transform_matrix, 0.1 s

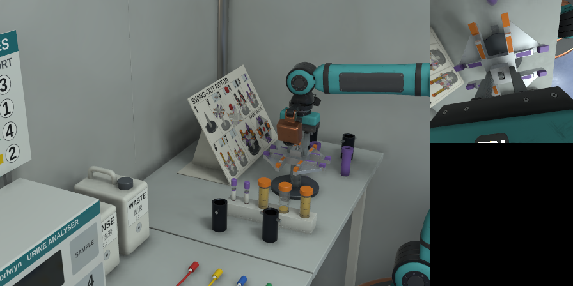R 448 81 973, 1 0 -100, -99 -11 -1, 36. Camera -252 1646 1730, 49 -77 -40, -84 -54 1
matrix: 0.112 -0.994 0.005 0.448 -0.994 -0.112 0.000 0.081 0.000 -0.005 -1.000 0.973; gripper: 0.036

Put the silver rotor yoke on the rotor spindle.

gripper: 0.051
